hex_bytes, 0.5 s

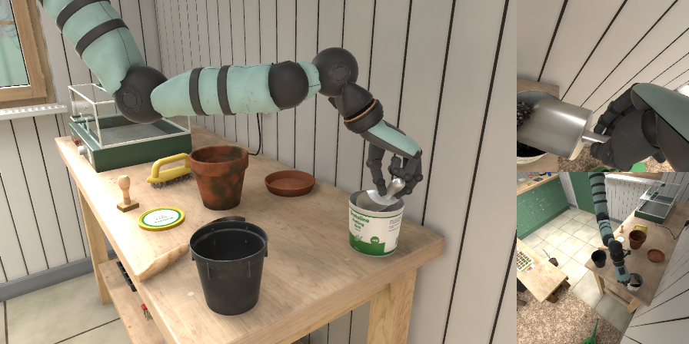R 228 282 638, -1 100 0, 100 1 -2, 9, tips 16 36 124, 22 61 125, 5 59 125, -12 43 56, -28 40 51. Base. Camera 453, -1 36 93, 100 3 0

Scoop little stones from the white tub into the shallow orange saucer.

69083783183FBE5795FFF800800800800800800800800800800800800800800800800800800
